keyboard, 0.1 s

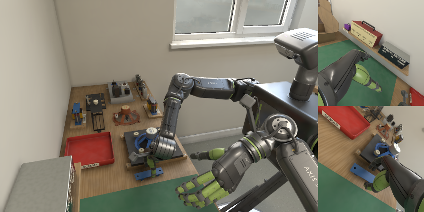R -23 657 637, 1 100 0, -34 0 94, 48, tips 15 16 124, 24 78 125, 6 78 125, -10 41 66, -21 39 59. L 77 376 356, -77 56 31, 36 -1 93, 96, tips 15 12 123, 21 -106 124, 4 -106 125, -13 -107 122, -28 -104 102. Base. Camera 698, 1 49 87, 100 -2 0

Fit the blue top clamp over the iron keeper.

R> a1 f7
